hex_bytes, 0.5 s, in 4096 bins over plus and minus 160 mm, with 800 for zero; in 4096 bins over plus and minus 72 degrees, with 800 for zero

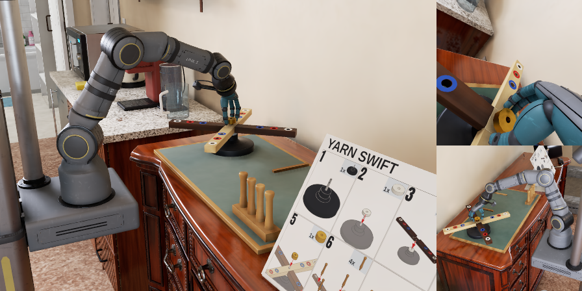R 30 453 1544, 0 100 -2, 44 1 90, 40, tips 13 13 104, 18 66 105, 3 66 105. Base. Camera 565, -1 33 94, 100 2 0

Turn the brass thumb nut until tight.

7F57FA7EF7F27FE1F880E800800800800800800800800800800800800
